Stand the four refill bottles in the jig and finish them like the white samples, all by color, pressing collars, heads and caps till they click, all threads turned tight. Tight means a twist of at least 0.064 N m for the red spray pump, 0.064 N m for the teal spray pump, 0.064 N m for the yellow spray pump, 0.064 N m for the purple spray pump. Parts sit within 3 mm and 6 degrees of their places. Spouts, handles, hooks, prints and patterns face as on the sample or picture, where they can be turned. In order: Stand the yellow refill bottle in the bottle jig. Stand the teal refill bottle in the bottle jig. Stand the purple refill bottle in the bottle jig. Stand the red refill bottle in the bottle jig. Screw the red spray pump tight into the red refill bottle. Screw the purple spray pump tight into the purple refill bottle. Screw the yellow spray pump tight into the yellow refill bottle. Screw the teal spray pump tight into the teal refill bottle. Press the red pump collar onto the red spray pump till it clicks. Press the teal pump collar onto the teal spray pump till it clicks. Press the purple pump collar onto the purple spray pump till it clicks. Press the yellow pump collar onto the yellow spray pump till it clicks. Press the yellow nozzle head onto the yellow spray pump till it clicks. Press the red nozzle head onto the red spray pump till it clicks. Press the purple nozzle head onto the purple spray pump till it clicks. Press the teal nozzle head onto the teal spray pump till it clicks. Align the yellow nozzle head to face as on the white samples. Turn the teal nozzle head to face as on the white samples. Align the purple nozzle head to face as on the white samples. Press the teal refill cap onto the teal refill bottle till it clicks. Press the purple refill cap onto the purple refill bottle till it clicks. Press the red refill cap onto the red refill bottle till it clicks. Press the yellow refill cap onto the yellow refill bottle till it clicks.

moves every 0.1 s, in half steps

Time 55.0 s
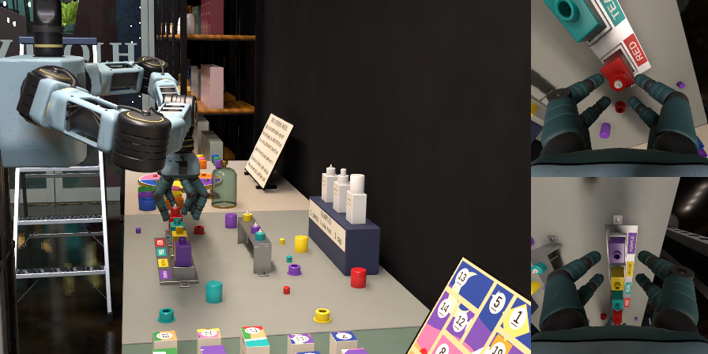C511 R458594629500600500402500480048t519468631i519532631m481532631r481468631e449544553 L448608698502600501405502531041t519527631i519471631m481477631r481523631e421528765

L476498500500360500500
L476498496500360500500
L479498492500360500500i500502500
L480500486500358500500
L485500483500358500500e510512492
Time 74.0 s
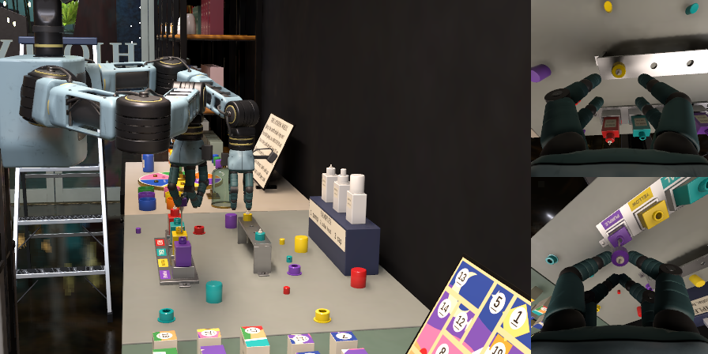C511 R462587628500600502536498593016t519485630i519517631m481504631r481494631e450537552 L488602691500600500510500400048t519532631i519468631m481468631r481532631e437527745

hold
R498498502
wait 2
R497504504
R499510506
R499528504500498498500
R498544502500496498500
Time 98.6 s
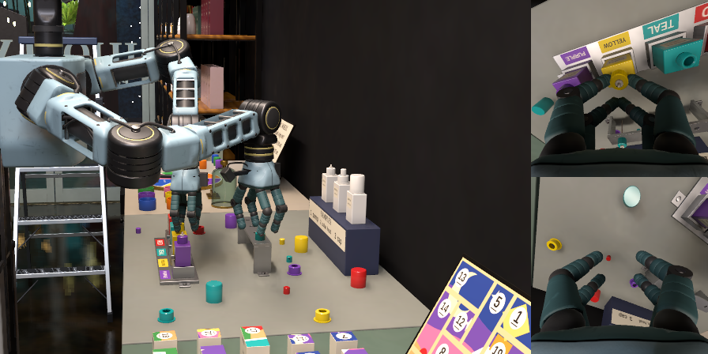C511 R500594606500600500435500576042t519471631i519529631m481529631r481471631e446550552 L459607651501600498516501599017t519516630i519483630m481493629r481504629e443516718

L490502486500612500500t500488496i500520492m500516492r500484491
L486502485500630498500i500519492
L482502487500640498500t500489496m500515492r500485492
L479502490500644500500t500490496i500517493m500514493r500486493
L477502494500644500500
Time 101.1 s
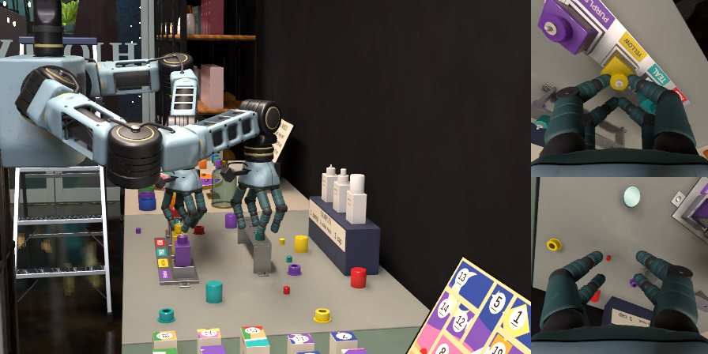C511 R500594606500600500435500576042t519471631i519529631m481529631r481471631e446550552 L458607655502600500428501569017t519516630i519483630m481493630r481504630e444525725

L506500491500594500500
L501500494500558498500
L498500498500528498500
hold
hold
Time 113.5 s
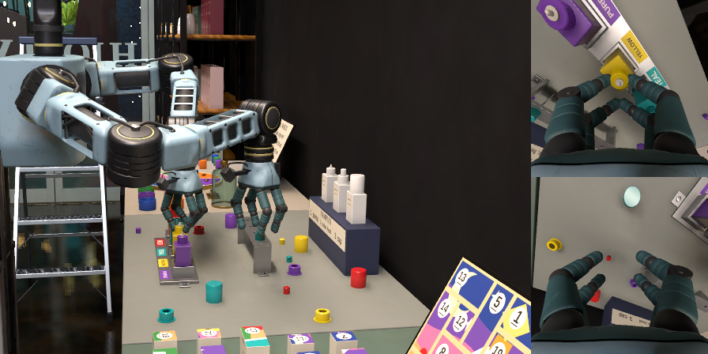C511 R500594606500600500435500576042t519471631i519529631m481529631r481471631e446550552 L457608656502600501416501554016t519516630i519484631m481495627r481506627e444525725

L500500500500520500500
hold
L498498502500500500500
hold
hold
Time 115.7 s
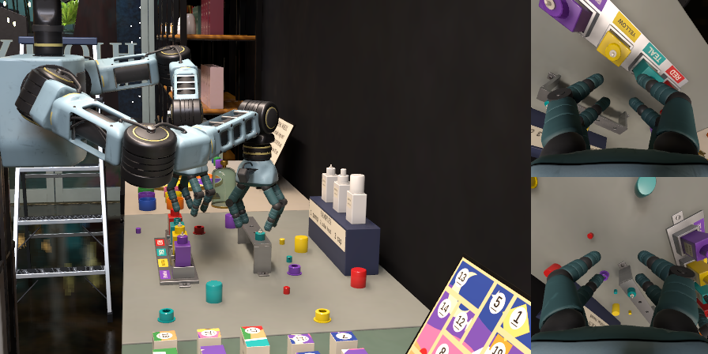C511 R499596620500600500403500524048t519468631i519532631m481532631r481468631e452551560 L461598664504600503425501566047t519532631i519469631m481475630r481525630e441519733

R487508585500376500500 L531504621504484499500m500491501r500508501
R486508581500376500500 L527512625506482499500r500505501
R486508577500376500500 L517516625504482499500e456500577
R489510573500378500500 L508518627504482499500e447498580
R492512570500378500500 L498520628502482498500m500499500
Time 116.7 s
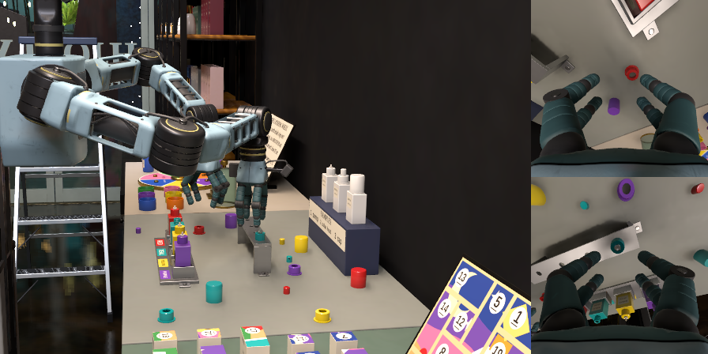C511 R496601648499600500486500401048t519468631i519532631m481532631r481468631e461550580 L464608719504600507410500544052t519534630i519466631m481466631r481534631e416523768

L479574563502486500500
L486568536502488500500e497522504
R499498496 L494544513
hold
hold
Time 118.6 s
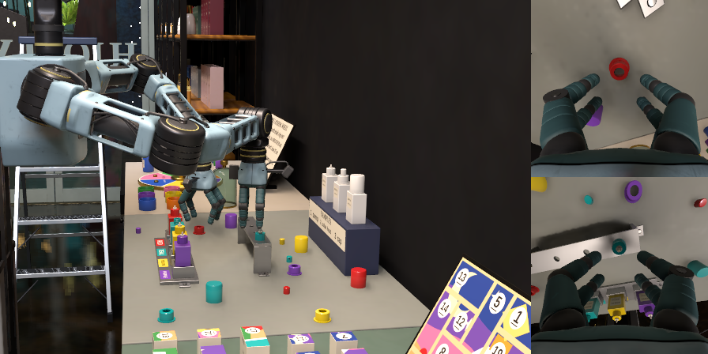C511 R496602648499600500497500400046t519469631i519531631m481531631r481469631e461550580 L461621727503600508407500537052t519534631i519466631m481466631r481534631e413527770

R503524482502394498500t500509498i500487497m500486497r500513497
R505524481500390498500t500500501i500502501m500503501r500498501
R507524485500398500500
R506522489500420500500
R505520493500444500500
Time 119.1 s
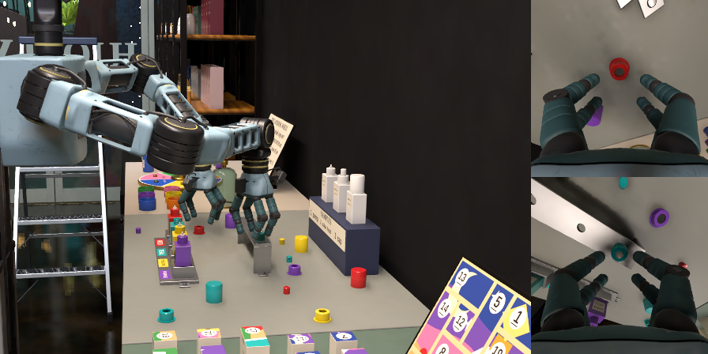C511 R498608645500600500571500430036t519473631i519526631m481526631r481474631e461550577 L461621727503600508407500537052t519534631i519466631m481466631r481534631e413527770

R503516496500468500500m500501500
R500510498
hold
hold
hold
Rt500506499i500495500m500495500r500505500
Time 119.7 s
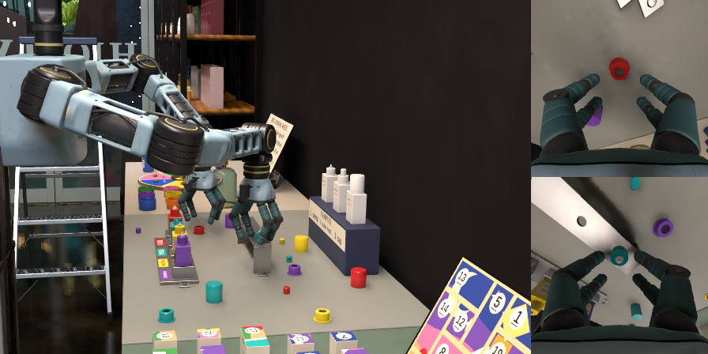C511 R498610644500600500581500441038t519473632i519527631m481527631r481473631e460550578 L461621727503600508407500537052t519534631i519466631m481466631r481534631e413527770

R496500499500502500500
Rt500506500i500495500m500495500r500505500
R498498498500500500500t500505500i500495500m500495500r500505500
R498498498t500505500i500495500m500495500r500505500
Rt500505500i500495500m500495500r500505500
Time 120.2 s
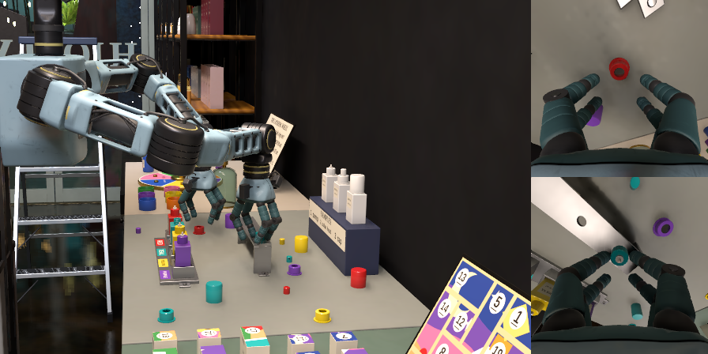C511 R498610644499600500580500440022t519482631i519520631m481520631r481480631e460550578 L461621727503600508407500537052t519534630i519466631m481466631r481534631e413527770

Rt500505500i500495500m500495500r500505500
Rt500499500i500501500m500495500r500505500
Rt500499500m500495500r500505500
Ri500500499m500495500r500505500
Rm500495500r500505500
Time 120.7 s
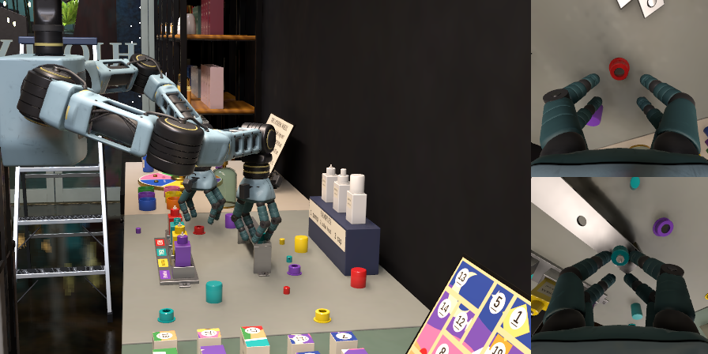C511 R498610644499600500580500440022t519482631i519520631m481513631r481487631e460550578 L461621727503600508407500537052t519534630i519466631m481466631r481534631e413527770

Rm500495500r500505500
Rm500495500r500505500
Rm500495500r500505500
Rt500501500r500503500
R498496500t500508497i500490497m500491496r500508496
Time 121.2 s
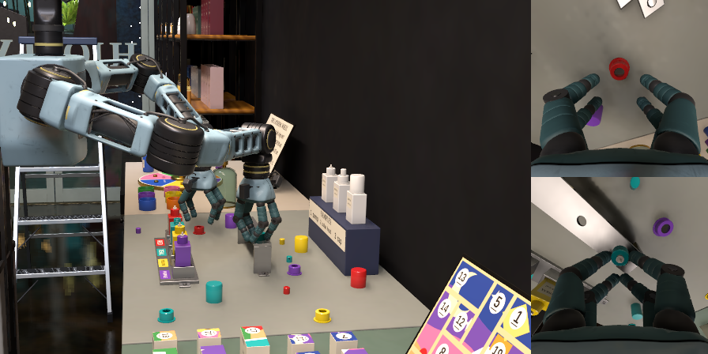C511 R498610644499600500580500440021t519482631i519520631m481507631r481493631e460550578 L461621727503600508407500537052t519534631i519466631m481466631r481534631e413527770

R498476500t500514494i500480493m500482490r500517490
R498454500500500498500t500518492i500474488m500477485r500523485
R498436500t500516493r500522486
R496428499500496498500
R490428500498486498500t500515494
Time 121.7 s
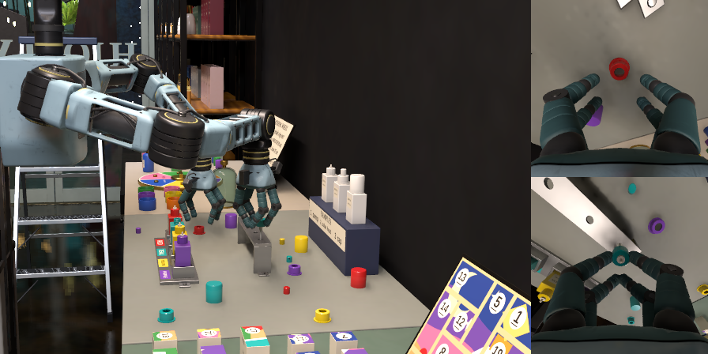C511 R498601644501600500581500441016t519485630i519518630m481505630r481495630e461546577 L461621727503600508407500537052t519534631i519466631m481466631r481534631e413527770

R479432506498468498500
R458446519498436498500
R438458532500408500500
R422468539500390500500
R417474544500384500500
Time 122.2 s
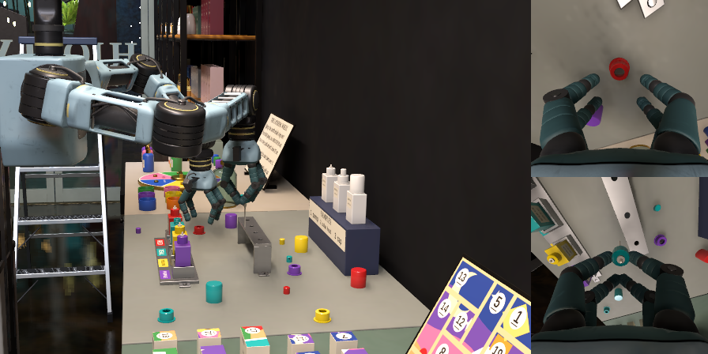C511 R489589649502600500599498487016t519485630i519518630m481505630r481495630e462542577 L461621727503600508407500537052t519534631i519466631m481466631r481534631e413527770

R416478548500382502500
R416480552498382502500
R413482556500382502500
R412484560500382500500
R410488561500382500500
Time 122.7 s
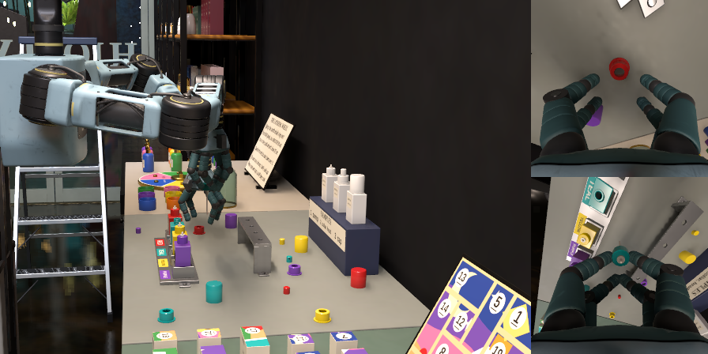C511 R470585661501600501571498571016t519485630i519518630m481505630r481495630e464539585 L461621727503600508407500537052t519534631i519466631m481466631r481534631e413527770

R412494562500386502500
R426508550500404502500
R447520537502426502500
R470518519502456500500
R487510506502480500500
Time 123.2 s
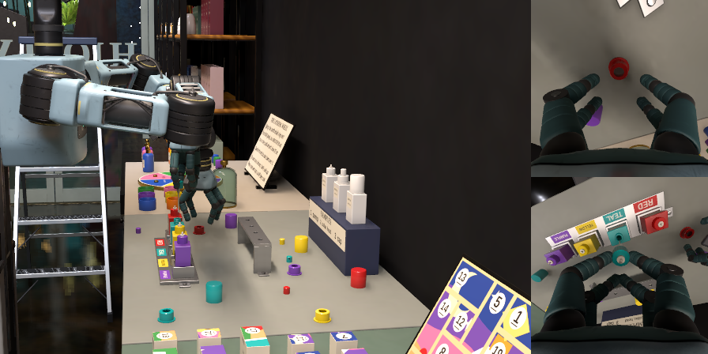C511 R456586672500600501510499599016t519485630i519518630m481505630r481495630e465540595 L461621727503600508407500537052t519534631i519466631m481466631r481534631e413527770

hold
hold
hold
R499502496500500500500
R499510496500498500500
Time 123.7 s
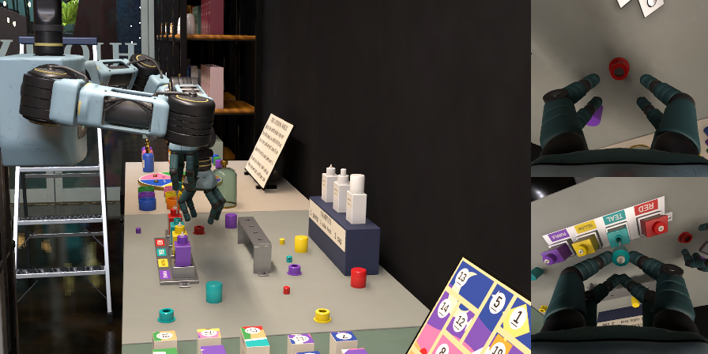C511 R455587672500600502508498600016t519485630i519518630m481505630r481495630e465540595 L461621727503600508407500538052t519534631i519466631m481466631r481534631e413527770

R497528495
R497546495500496498500
R499558496501496496500
R498566498501496496500
R498566498
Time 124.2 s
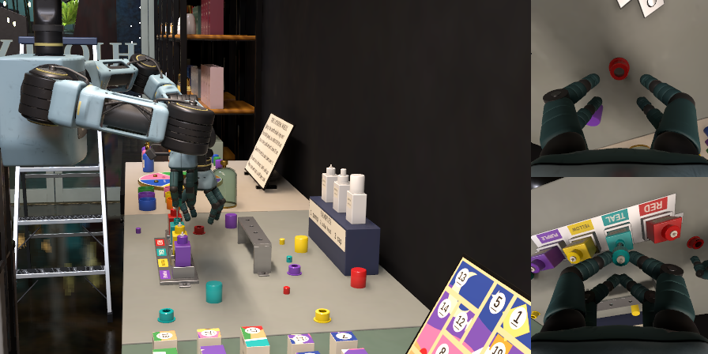C511 R455599672501600502505498600016t519485630i519518630m481505630r481495630e465544595 L461621727503600508407500537052t519534631i519466631m481466631r481534631e413527770

R496560497500498498500
R496546497500498498500
R498530498
hold
hold
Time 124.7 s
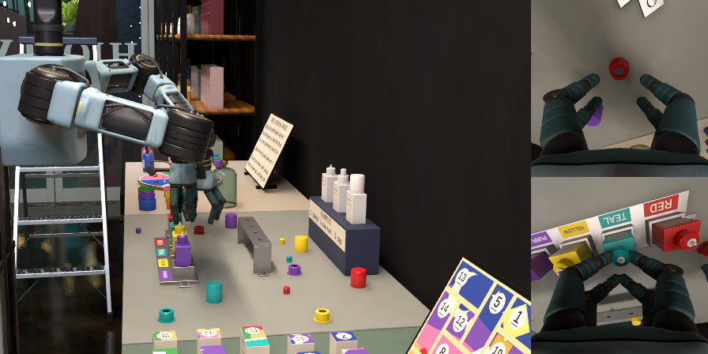C511 R455607672502600502504498600016t519485630i519518630m481505630r481495630e464548595 L461621727503600508407500537052t519534631i519466631m481466631r481534631e413527770

hold
R495502493500536500500t500513495m500479488r500520488e496514497
R494502487500574500500t500512496i500477490m500481489r500519489
R489502482500610500500t500511496i500478491m500482490r500518490
R485502481500628500500i500480491m500483490r500517490
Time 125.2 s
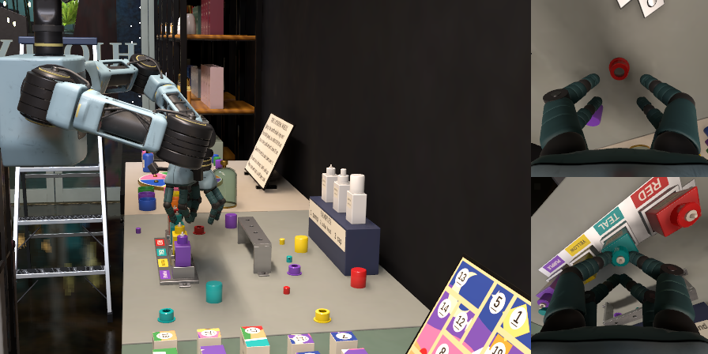C511 R454607670502600501547498588017t518485630i519518630m481505630r481495630e463550594 L461621727503600508407500538052t519534631i519466631m481466631r481534631e413527770

R483502483500638500500t500511496r500516491
R480502486500642500500i500481492m500484491e486538498
R477502492500642500500t500510496
R474500495500642500500
R475500502498642500500t500510497m500485492r500515492
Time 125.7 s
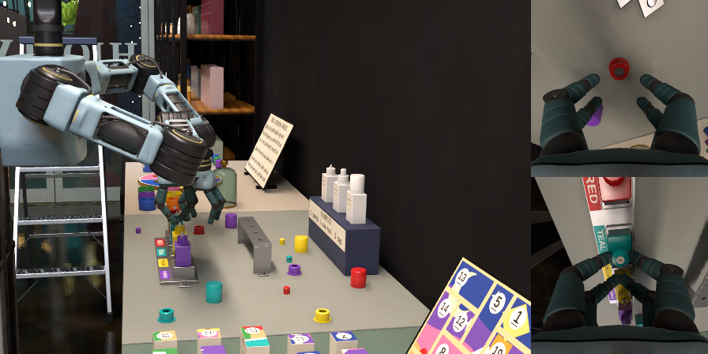C511 R450607668501600498600499500017t518485630i519518630m481506630r481495630e460557593 L461621727503600508407500537052t519534630i519466631m481466631r481534631e413527770

R477502504498642500500e493516515
R480502511500642500500e493514517
R481502513500642500500e499500516
R485502516500642500500e497506518
R491502519500642500500e501500518
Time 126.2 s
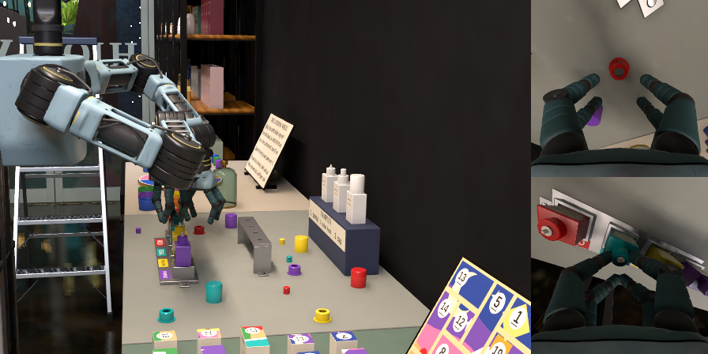C511 R446607671499600498547498412017t518485631i519518630m481506630r481495630e459560596 L461621727503600508407500537052t519534631i519466631m481466631r481534631e413527770

R494500521500642500500e499504518
R500500520500642500500
R505502519500642500500
R507502517500640500500e496508511
R512502514500640500500e497506508
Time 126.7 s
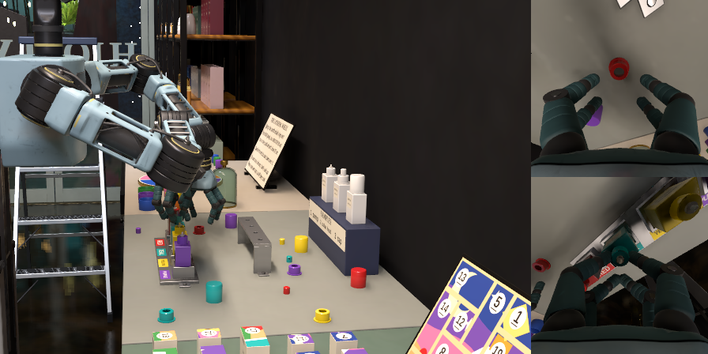C511 R447607675497600500444498417017t518485631i519518630m481506630r481495630e458562600 L461621727503600508407500537052t519534631i519466631m481466631r481534631e413527770

R516500511500640500500
R519500507500642500500e492514501
R520502502500642500500e496506497
R521502498500642500500
R519502493500640500500e498506489
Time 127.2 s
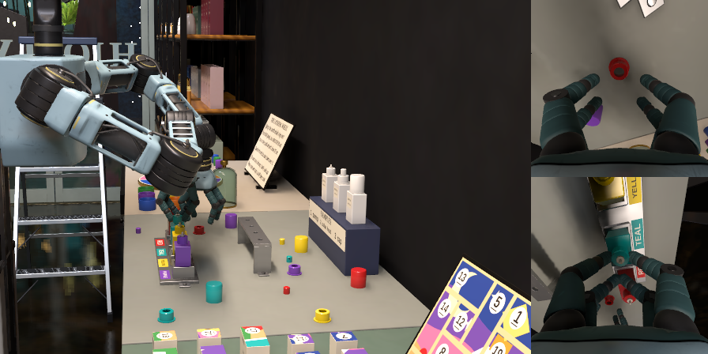C511 R452607677498600502401498510017t518485631i519518630m481506630r481495630e457564601 L461621727503600508407500537052t519534630i519466631m481466631r481534631e413527770

R519502487500640500500e496508487
R515500484500638498500e495512485
R511500484500620498500
R507500485502594500500
R504500489502556500500
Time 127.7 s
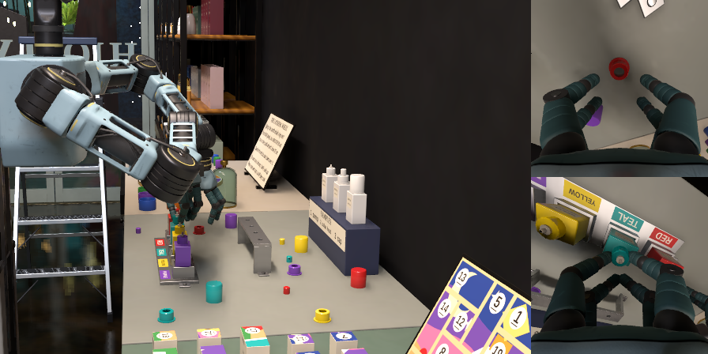C511 R455607675501600502443499582017t518485631i519518630m481506630r481495630e456567598 L461621727503600508407500537052t519534631i519466631m481466631r481534631e413527770

hold
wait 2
R498502498500500500500
Rt500508497i499486495m500489494r500511494
R498500498500502500500t500503499i500495498m500496498r500504498
R498500500500496500500t500499500i500501500m500501500r500499500
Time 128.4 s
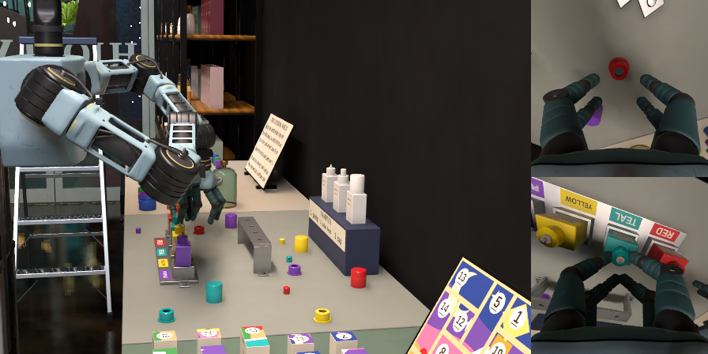C511 R455607674501600502453498588018t518484631i519518630m481506630r481494630e455568598 L461621727503600508407500537052t519534631i519466631m481466631r481534631e413527770

R493500505500464500500t500497500i500503500m500503500r500497500
R488500510500426500500t500495500i500504500m500505500r500495500
R483500513500392500500t500487500i500513500m500517500r500483500
R482498511500372500500t500489500i500509500m500517500r500483500
R481498507502362500500t500496500i500503500m500513500r500486500
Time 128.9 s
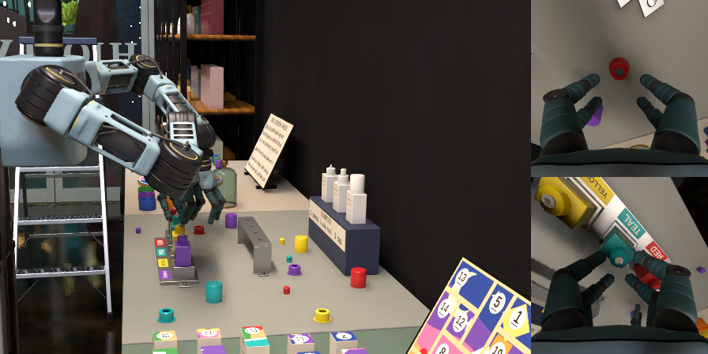C511 R453607676499600502413498549039t518473631i519528631m481519631r481481630e457564600 L461621727503600508407500537052t519534631i519466631m481466631r481534631e413527770

R477498502502360500500i500498500r500493500
R476498496502360500500
R477498492500360500500
R480500488500360500500
R482500487500360500500
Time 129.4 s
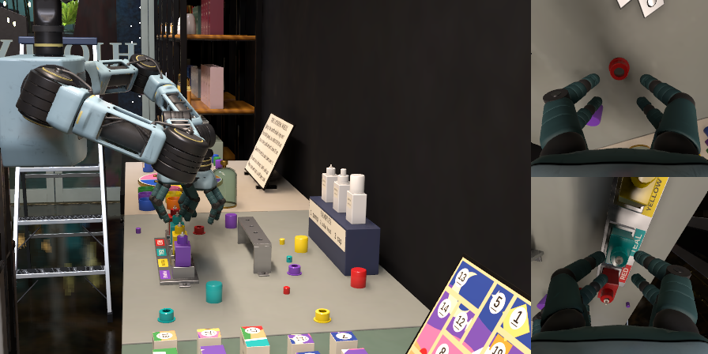C511 R449607676498600501411498455037t518474631i519527631m481525631r481475630e460557600 L461621727503600508407500537052t519534630i519466631m481466631r481534631e413527770

R485500481500360500500
R488498478500360500500
R492498476500358500500
R496498477500358500500
R502498478500360500500
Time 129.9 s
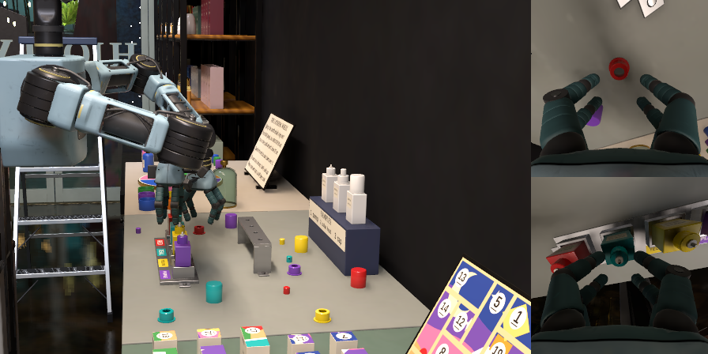C511 R446607672498600498508498400036t518474631i519526631m481525631r481475630e463551598 L461621727503600508407500537052t519534630i519466631m481466631r481534631e413527770

R508498477500360502500
R512498480500360502500
R513498482500360500500
R517500487500360500500
R518500491500360500500
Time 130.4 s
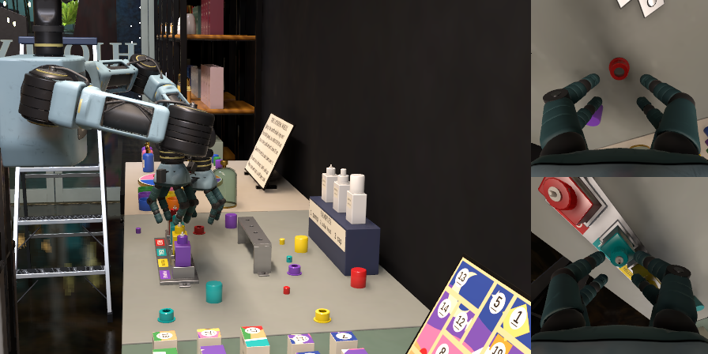C511 R449607668501600497592498460036t518474631i519526631m481525631r481474630e464545595 L461621727503600508407500537052t519534631i519466631m481466631r481534631e413527770

R519500495500358500500
R520498500500358500500
R520498503500360500500
R517498509500360500500
R514498513500360500500
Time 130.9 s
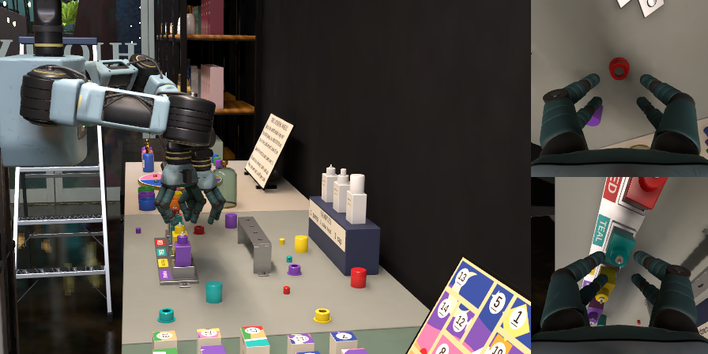C511 R454607669503600499578499562036t518474631i519526631m481525631r481474630e465540595 L461621727503600508407500537052t519534631i519466631m481466631r481534631e413527770

R511500516500362500500
R507498516500382500500
R502498513500406500500
R499498506500444500500
R498500502502474500500
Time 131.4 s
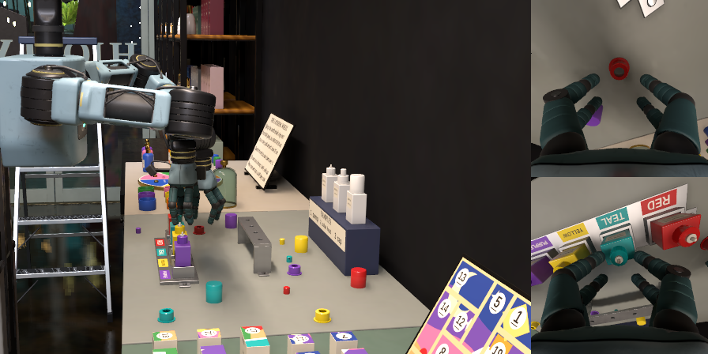C511 R455607672502600501507499600036t518474631i519526631m481525631r481474630e466537597 L461621727503600508407500537052t519534631i519466631m481466631r481534631e413527770

R498500498
hold
hold
Rt500506500i500495500m500495500r500505500
R498498498500502500500t500512500i500489500m500489500r500511500
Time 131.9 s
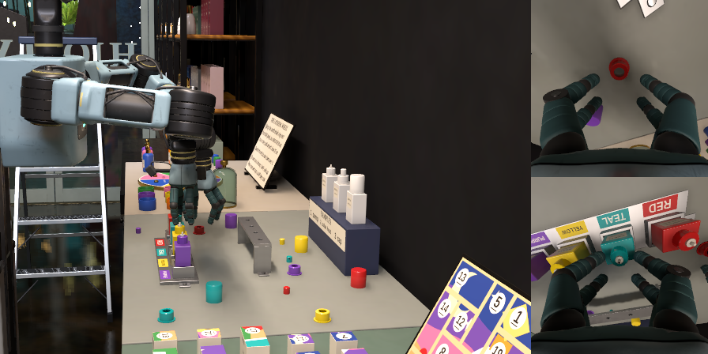C511 R455607672502600502504498600034t518475631i519526631m481525631r481475630e466537597 L461621727503600508407500537052t519534631i519466631m481466631r481534631e413527770

Rt500512500i500489500m500489500
Ri500489500m500490500r500510500
Rt500498500i500501500m500496500r500504501
R498500498500506500500m500496501r500504501
R497500493500536500500t500505498i500494498m500497499r500502499
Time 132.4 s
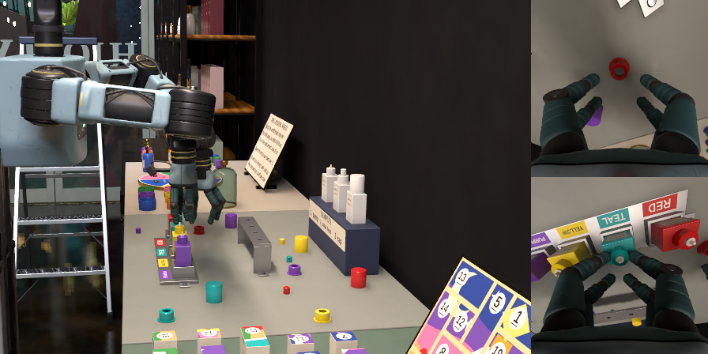C511 R455607672502600502506498600022t518482631i519519631m481513631r481487631e466537597 L461621727503600508407500537052t519534631i519466631m481466631r481534631e413527770

R494500487500570500500t500511497i500486496m500491496r500508496
R491500482500604498500t500515495i500480493m500486493r500514493
R487502479500626500500i500480492m500487493r500513493
R485502483500636500500r500509495
R482502485500640500500m500492496r500508496
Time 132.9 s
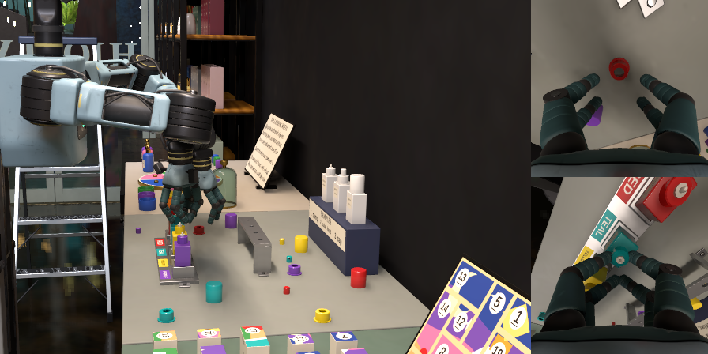C511 R454607669502600500573498569017t518484631i519518631m481505628r481494628e465540595 L461621727503600508407500538052t519534631i519466631m481466631r481534631e413527770

R479500490500642500500
R477500494500642500500e494532501
R478500498500642500500e493534505
R477502502500640500500e495528507
R479502506500640500500e494526511
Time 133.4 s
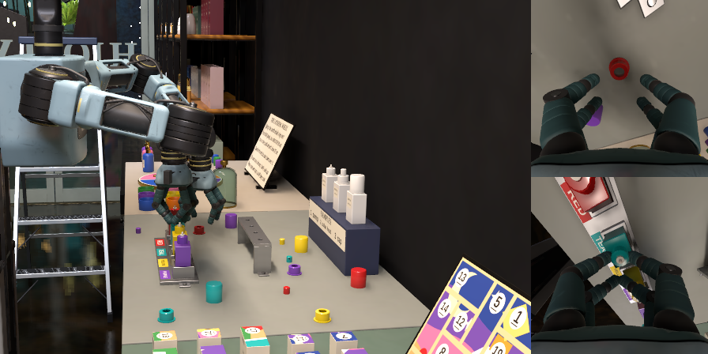C511 R449607668501600498595498468017t518484631i519518631m481505628r481494628e464545595 L461621727503600508407500537052t519534631i519466631m481466631r481534631e413527770

R480500511500640500500
R485500514500642500500
R489500516500642500500
R493500519500642500500
R497502520500640500500
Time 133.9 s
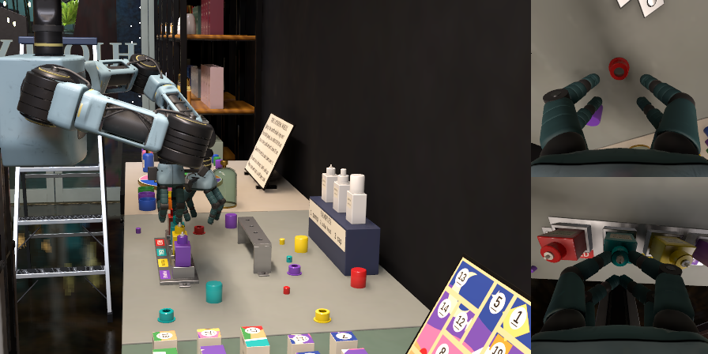C511 R446608672498600498516498401017t518484631i519518631m481505628r481494628e463551598 L461621727503600508407500537052t519534631i519466631m481466631r481534631e413527770

R503500519500640500500
R505500517500640500500
R510500514500642500500
R512500512500642500500
R517500509500642498500
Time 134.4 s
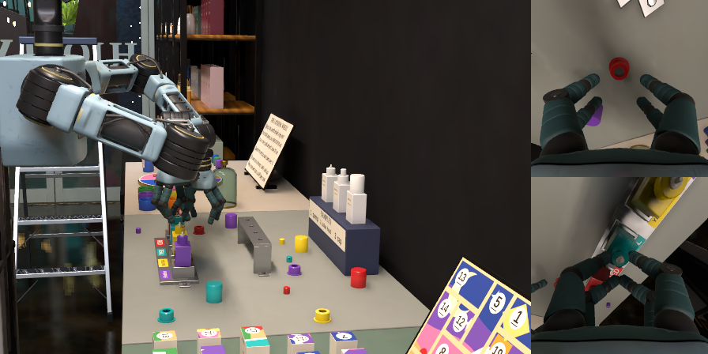C511 R448608676497600500420498439017t518484631i519518631m481505628r481494628e460557600 L461621727503600508407500537052t519534631i519466631m481466631r481534631e413527770

R518500503500640498500
R518500499500640498500
R519500495500640500500
R518502491500640500500e481536493
R516502489500638500500
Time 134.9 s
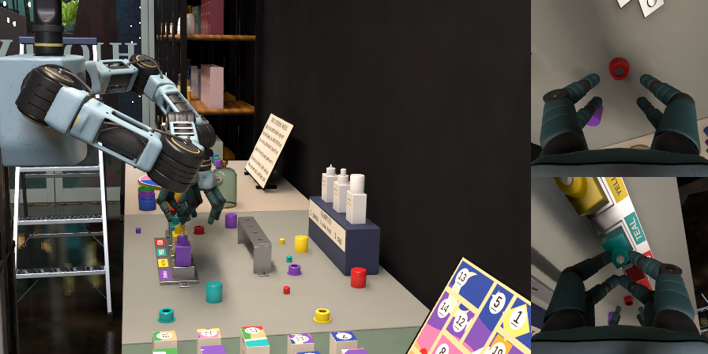C511 R453608676499600502409498541017t518484631i519517631m481505628r481494628e458563599 L461621727503600508407500538052t519534630i519466631m481466631r481534631e413527770

R513500486500620500500
R508500487500594498500
R504500491500556498500
hold
hold
